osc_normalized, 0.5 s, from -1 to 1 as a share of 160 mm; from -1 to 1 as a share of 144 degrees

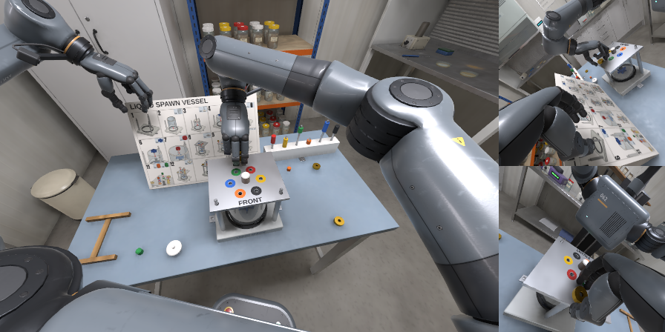R 468 101 199, -8 0 -100, -98 -20 7, 35, tips 17 21 123, 26 72 125, 6 72 125, -13 41 67. L 523 422 280, 0 0 -100, -34 94 0, 40, tips 16 -18 123, 26 -75 125, 6 -75 125, -13 -40 67. Base. Head 10 48. Camera 128 15 540, 66 12 -74, 18 -98 0

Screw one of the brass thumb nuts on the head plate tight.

[0.004, -0.003, 0.002, -0.001, 0.000, 0.088, 0.27, 0.000, 0.000, 0.000, 0.000, 0.000, 0.000, 0.000, 0.000, 0.000, 0.000, 0.000, 0.000, 0.000, -0.001, 0.003, 0.000, 0.000, 0.000, 0.16, 0.000, 0.000, 0.000, 0.000, 0.000, 0.000, 0.000, 0.000, 0.000, 0.000, 0.000, 0.000, 0.000, 0.000, 0.000, 0.000, 0.000]
